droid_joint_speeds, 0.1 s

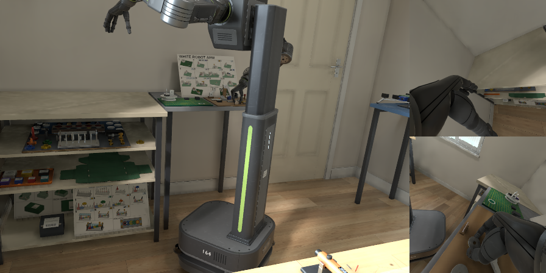R joints -43 44 21 89 99 -67 -82, 198 -419 819, -19 18 -96, 65 76 1, 12, tips 13 21 104, 13 53 105, 5 37 55, -8 34 50, -18 33 44. L joints -60 74 79 131 80 -76 26, 379 401 1196, 0 0 -100, -100 0 0, 81, tips 13 10 103, 18 -89 104, 3 -90 105, -11 -90 102, -24 -88 86. Torso joints 846. Base. Camera -635 1472 1205, 46 -84 -29, -86 -50 6

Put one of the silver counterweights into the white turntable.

[-0.30, 0.01, 0.30, 0.37, 0.03, 0.03, 0.31, 1.00, 0.000, -0.013, 0.005, 0.000, 0.000, 0.000, 0.000, 0.000, 0.000, 0.000, 0.000, 0.000, 0.000, 0.000, 0.000, 0.00, -0.01, 0.00, 0.00, 0.00, 0.00, 0.00, 0.00, 0.000, 0.000, 0.000, 0.000, 0.000, 0.000, 0.000, 0.000, 0.000, 0.000, 0.000, 0.000, 0.000, 0.000, 0.000, 0.000, 0.000, 0.000, 0.00]
